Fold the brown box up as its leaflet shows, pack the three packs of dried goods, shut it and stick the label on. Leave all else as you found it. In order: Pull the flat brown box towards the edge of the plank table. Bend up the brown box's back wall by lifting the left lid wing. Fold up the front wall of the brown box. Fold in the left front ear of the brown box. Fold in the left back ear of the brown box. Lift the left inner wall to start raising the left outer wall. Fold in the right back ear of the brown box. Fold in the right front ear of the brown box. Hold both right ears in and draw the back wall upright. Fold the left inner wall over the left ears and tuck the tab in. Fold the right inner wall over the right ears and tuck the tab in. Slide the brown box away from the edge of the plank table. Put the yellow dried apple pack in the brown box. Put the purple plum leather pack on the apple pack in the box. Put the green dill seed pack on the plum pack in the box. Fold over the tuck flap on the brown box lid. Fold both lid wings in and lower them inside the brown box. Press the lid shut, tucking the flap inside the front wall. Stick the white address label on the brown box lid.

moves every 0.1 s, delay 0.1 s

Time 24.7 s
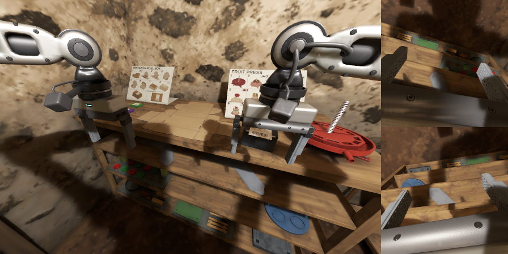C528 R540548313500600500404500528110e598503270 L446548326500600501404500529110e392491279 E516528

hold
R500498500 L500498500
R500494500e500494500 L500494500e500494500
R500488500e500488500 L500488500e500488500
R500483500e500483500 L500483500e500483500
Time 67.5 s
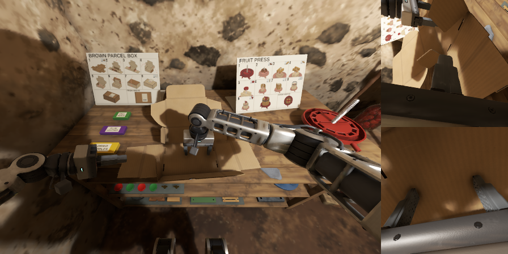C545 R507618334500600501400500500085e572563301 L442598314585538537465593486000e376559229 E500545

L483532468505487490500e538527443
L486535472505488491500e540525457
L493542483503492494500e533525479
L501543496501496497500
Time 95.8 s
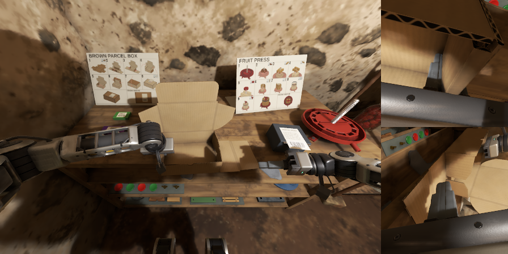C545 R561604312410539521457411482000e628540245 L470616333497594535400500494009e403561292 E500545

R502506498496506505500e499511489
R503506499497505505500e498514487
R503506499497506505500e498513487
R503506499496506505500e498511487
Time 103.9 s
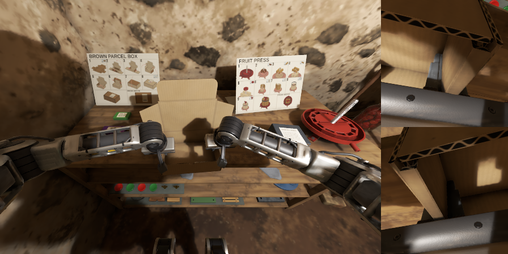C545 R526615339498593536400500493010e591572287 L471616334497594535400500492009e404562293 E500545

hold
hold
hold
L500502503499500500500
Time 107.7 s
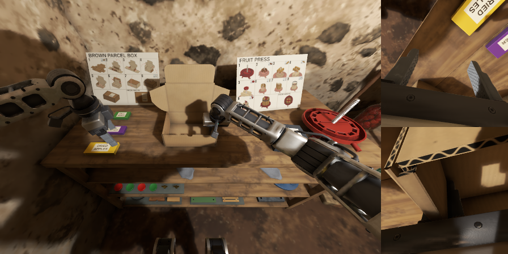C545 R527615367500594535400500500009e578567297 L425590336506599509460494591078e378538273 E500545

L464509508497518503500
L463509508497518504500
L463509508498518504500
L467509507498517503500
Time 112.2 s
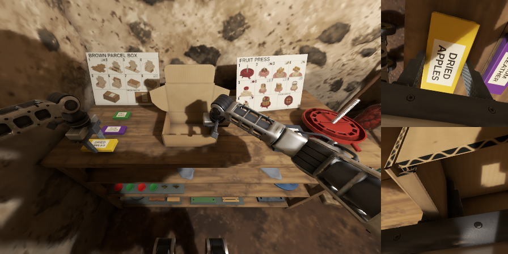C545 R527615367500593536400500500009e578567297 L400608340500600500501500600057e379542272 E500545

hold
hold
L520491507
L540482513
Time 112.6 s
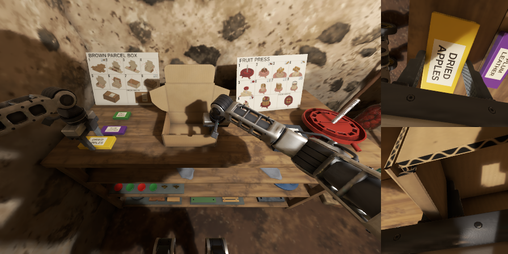C545 R527615367500593536400500500009e578567297 L400606340500600500501500600057e378541272 E500545

L547478515e516497527
L546479514e518495528
L546481513
L547483513
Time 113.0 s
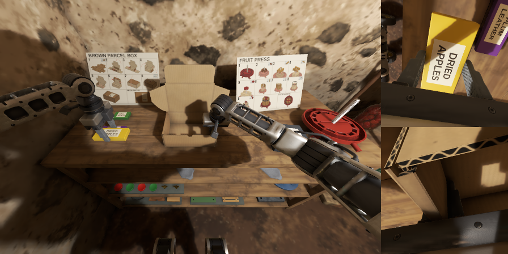C545 R527615367500593536400500500009e578567297 L419597346500600500501500600057e385540282 E500545

L549486512
L550489511
L550494509
L551497508
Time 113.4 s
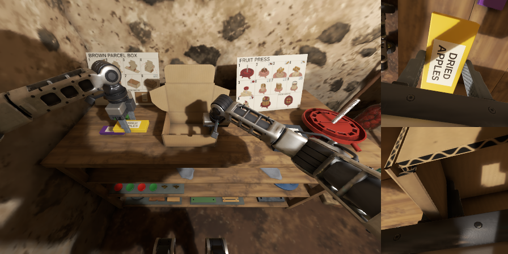C545 R527615367500593536400500500009e578567297 L441591351500600500501500600057e396540294 E500545

L552499507e535499523
L552499507e537499521
L552499507e539499519
L551500507e541498517
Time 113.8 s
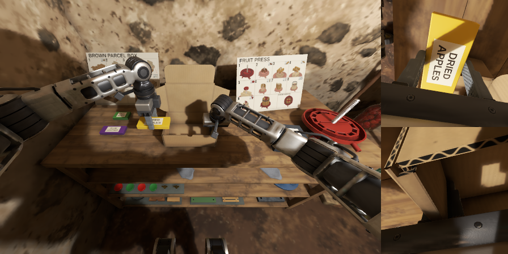C545 R527615367500594535400500500009e578567297 L464590354500600500501500600057e411540304 E500545

L551501507
L549505507
L538520508
L525537509
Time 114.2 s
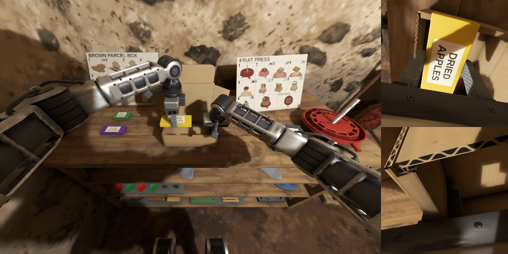C545 R527615367500593536400500500009e578567297 L486590357500600500501500600057e431540311 E500545

L512547508
L503548507
L499539504
L499527502500500500523
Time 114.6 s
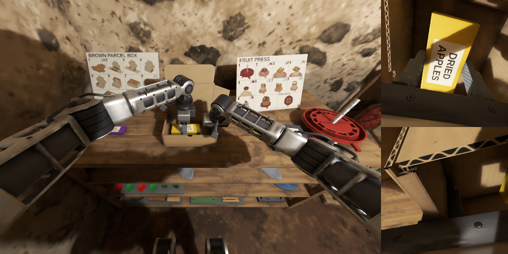C545 R527615367500593536400500500009e578567297 L493609360500600500501500600057e442548310 E500545

L499514501
hold
hold
hold
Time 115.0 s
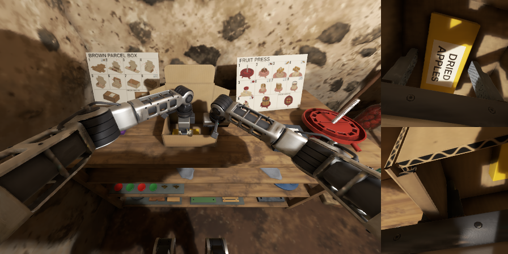C545 R527615367500593536400500500009e578567297 L493616360500600500501500600080e443552309 E500545

hold
L500478500e494487504
L500455499e489477506
L498447498e488476505
L493451497e487477504
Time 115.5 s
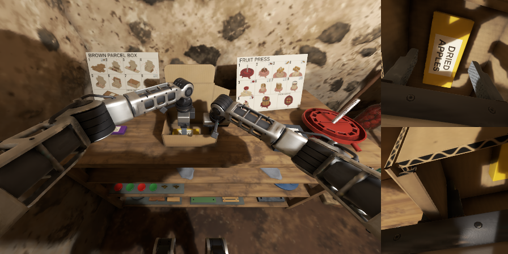C545 R527615367500593536400500500009e578567297 L493606360500600500501500600080e441546310 E500545

L476465497
L459482498
L450493498
L447498498
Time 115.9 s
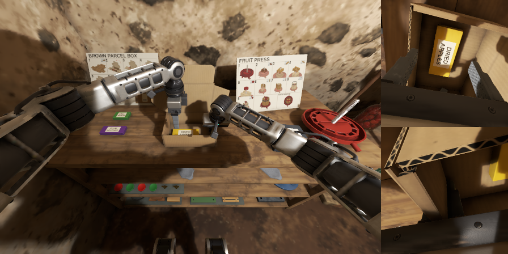C545 R527615368500593536400500500009e578568297 L483591359500600501501499600080e429540310 E500545

L447500498
L447501498
L447501498e464498482
L447501499500500500497e467495482
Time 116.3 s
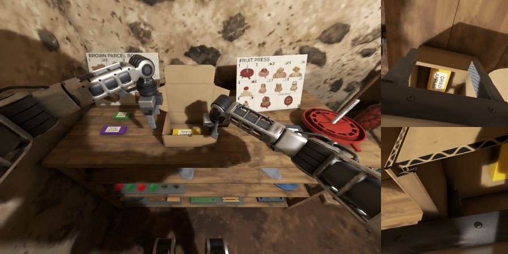C545 R527615367500593536400500500009e578568297 L459590358500600500501500600080e411541304 E500545

L448502502
L448504505499500500497
L448506509
L449507513500500500497
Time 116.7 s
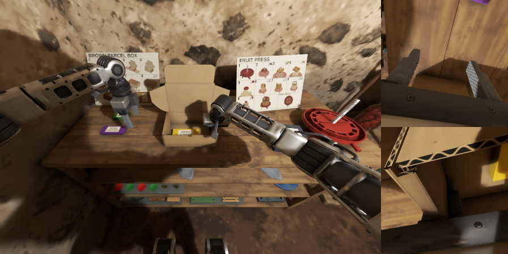C545 R527615367500593536400500500009e578567297 L436591358500600500501500600074e399539297 E500545

L450509515
L450510517
L451510518
L455509517
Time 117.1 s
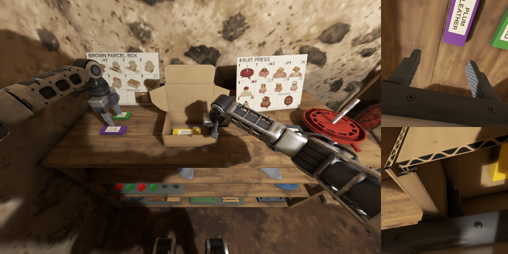C545 R527615367500593536400500500009e578567297 L413594365501600499501501600071e396540295 E500545

L473506510
L492502504
hold
hold
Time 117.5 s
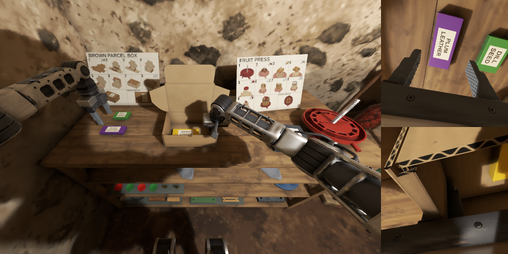C545 R527615367500593536400500500009e578567297 L400597369500600499501501600071e400540297 E500545

L501520500
L500538500
L500537500
L500526501
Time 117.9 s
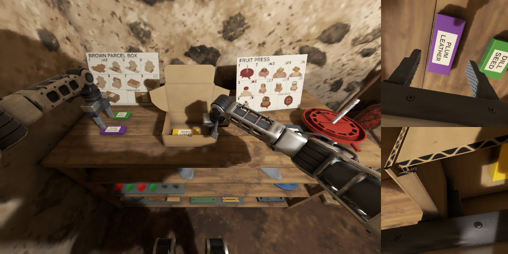C545 R527615367500593536400500500009e578567297 L400605369500600499501501600071e401543298 E500545

L500523501e506506501
L500521500
L500513500
hold
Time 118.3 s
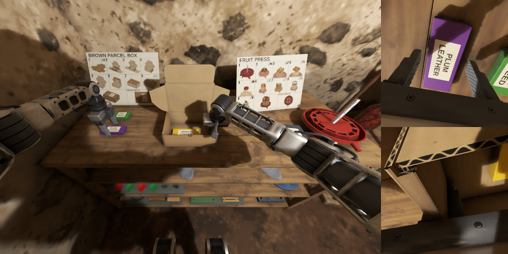C545 R527615367500593536400500500009e578567297 L400615369500600500501500600071e404547299 E500545

hold
L500500501500500500497
hold
L500500500500500500497
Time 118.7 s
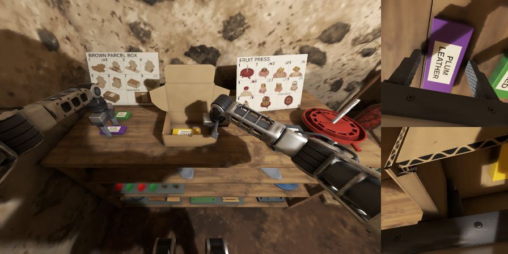C545 R527615367500593536400500500009e578567297 L400617369500600499501501600068e404547299 E500545

L500500500
L500500500500500500497
hold
L500501500500500500497
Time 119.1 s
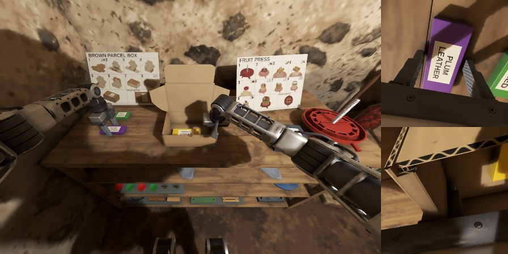C545 R527615367500593536400500500009e578567297 L400616369500600500501500600062e404547299 E500545

hold
L500500501500500500497
L500500501
L500500501500500500497
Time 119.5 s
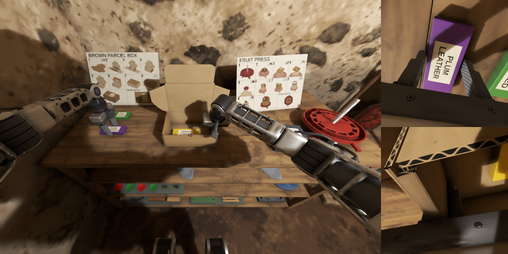C545 R527615367500593536400500500009e578567297 L400616369500600500501500600056e404547299 E500545

hold
L500500500500500500497
hold
L500501500500500500497
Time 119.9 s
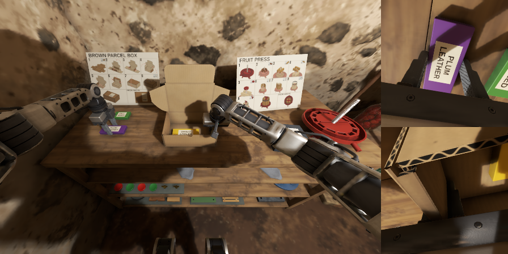C545 R527615367500593536400500500009e578567297 L400616369500600500501500600050e404547299 E500545

hold
L500498500
L500481501
L500465501
L500474500
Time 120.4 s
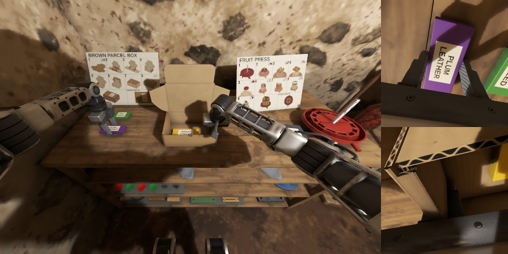C545 R527615367500593536400500500009e578567297 L401613369500600500501500600049e403546298 E500545

L500492500
hold
hold
L519491494
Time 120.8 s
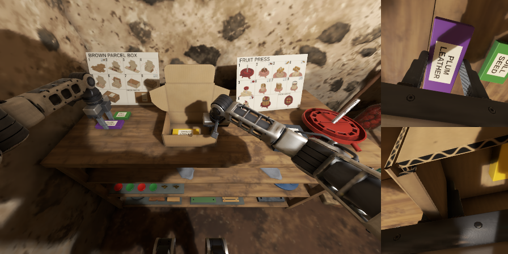C545 R527615367500593536400500500009e578567297 L400606369500600500501500600049e401543297 E500545

L537482488
L544479485
L544479485e494493497
L544480486e499493501
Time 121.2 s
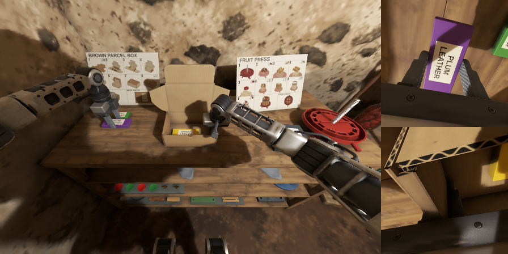C545 R527615368500593536400500500009e578567297 L416599364500600501501499600049e396542294 E500545

L546482487e504494505
L548486489
L548489492
L549493496
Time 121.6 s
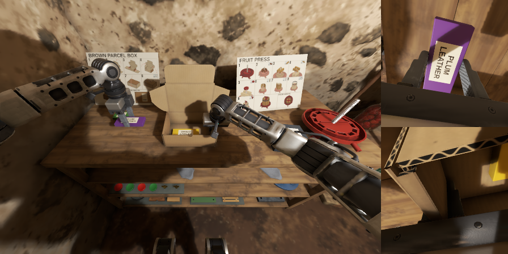C545 R527615368500593536400500500009e578567297 L436592358500600501501499600049e397540296 E500545

L550496499
L550498500
L550499501
L550499501e534497517
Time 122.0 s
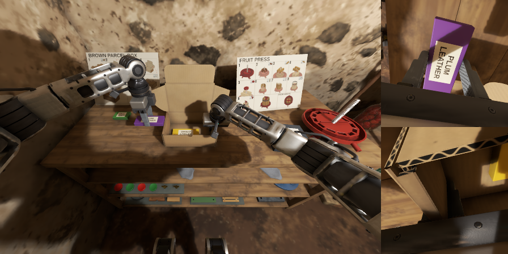C545 R527615367500593536400500500009e578567297 L458590357500600500501500600049e408540303 E500545

L550499501
L550500501
L549503502
L543513504
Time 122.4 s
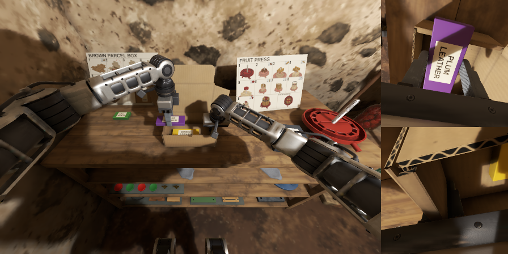C545 R527615368500593536400500500009e578567297 L481590357500600500501500600049e424540309 E500545

L534525505
L520537506
L507542507
L500536505
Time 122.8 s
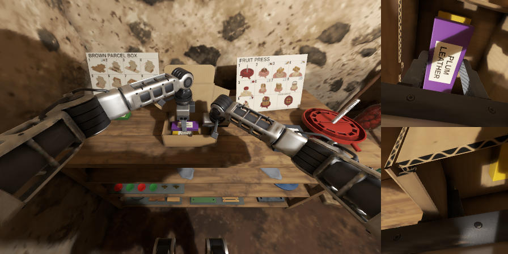C545 R527615367500593536400500500009e578567297 L493602359500600500501500600049e439544311 E500545

L499526502500500500523
L500514501
hold
hold
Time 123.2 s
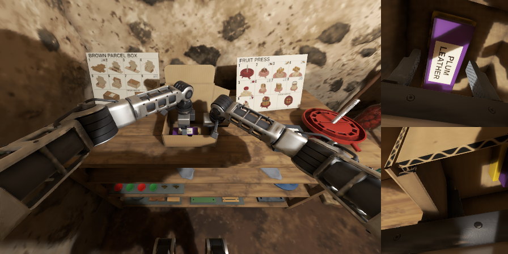C545 R527615368500593536400500500009e578567297 L493612360500600500501500600072e442550309 E500545

L499500500
hold
hold
hold
L500478499e495487504
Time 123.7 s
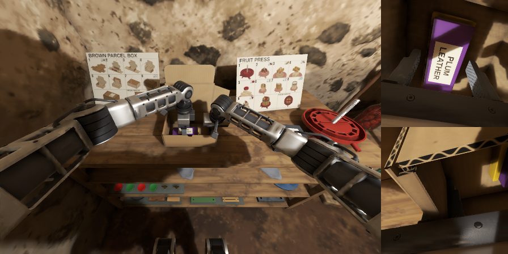C545 R527615368500593536400500500009e578568297 L493612360500600500501500600072e442550309 E500545

L499456498e490477506
L494451498501498499500e483478504
L486459497502494498500e476485501
L476475497504489496500e464493496
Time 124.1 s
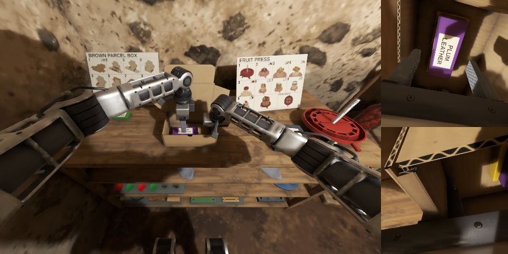C545 R527615368500593536400500500009e578567297 L492597359501600501500499600072e437542311 E500545

L468490498505486494500
L463498499506485493500
L463500499506484494500
L463500499506484494500
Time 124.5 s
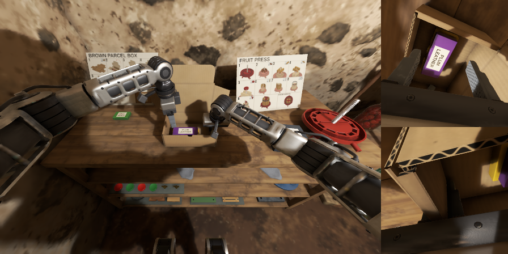C545 R527615368500593536400500500009e578567297 L479590358508599510480492598072e419542307 E500545

L463500499506485494500
L463499498506485494500
L463499499506484494500
L463500500506484494500
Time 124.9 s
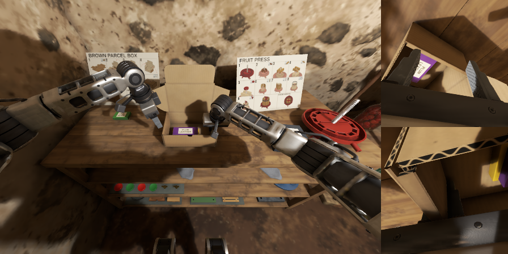C545 R527615368500593536400500500009e578567297 L462589358514597522456486589072e401544298 E500545

L463500500506485494500e470497473
L464500502506485494500
L465502505506484494533
L466504508506484494500
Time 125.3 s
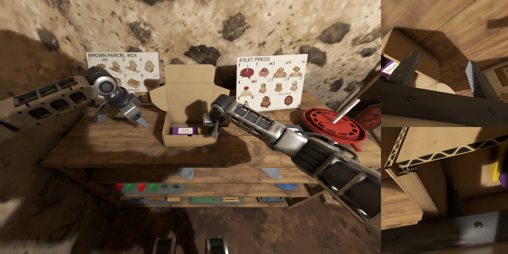C545 R527615368500593536400500500009e578567297 L446589358516592535435483574072e388544286 E500545

L467505511507484494500
L468506514507484493500
L469508516506485494500
L470509519506485494500
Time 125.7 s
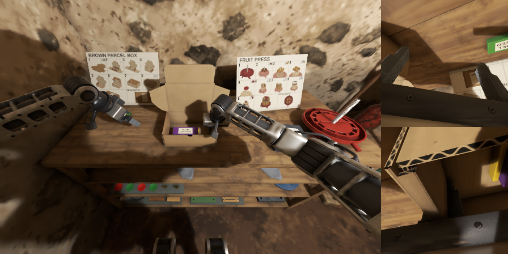C545 R527615368500593536400500500009e578567297 L431591362515586548417485553105e382545277 E500545

L471509521507484494500
L471510522507484494500
L472511522506484494500
L472510522506484494500
